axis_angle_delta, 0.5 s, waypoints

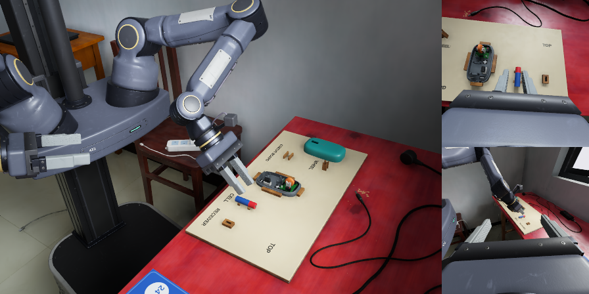R 396 -196 245, 35 91 -21, 93 -31 19, 110. L 563 94 63, 66 13 -74, 19 -98 0, 28. Camera 1050 -440 661, -60 57 -56, 71 70 -5

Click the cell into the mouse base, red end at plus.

right position: 0.0 0.0 0.0; rotation: -0.41 -0.89 0.22 0.1
left position: 0.2 -0.8 -0.9; rotation: -0.68 -0.39 -0.62 0.1
